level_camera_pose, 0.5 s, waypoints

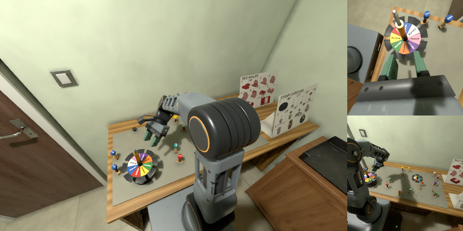R -108 465 343, -43 77 -47, -74 0 67, 40. Base. Camera 674, 0 66 75, 100 0 0
R473616336457577453426500567040 B500500500

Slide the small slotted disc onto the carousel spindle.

R509626368440577478465499594040
